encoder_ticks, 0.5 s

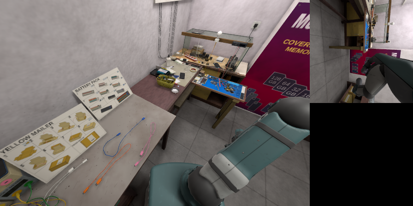R joints 54 39 129 -46 -56, 353 -444 38, -12 -70 -71, 97 -22 5, 12, tips 18 28 106, 18 66 108, 7 44 74. Torso joints 625. Base. Camera 19 176 757, 68 3 -74, 4 -100 0
2667,2490,3520,1524,1406,12,18,28,106,18,66,108,7,44,74,625,0,0,2048

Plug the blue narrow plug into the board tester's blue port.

2666,2491,3519,1525,1407,12,18,27,107,18,66,108,7,44,73,625,0,0,2255
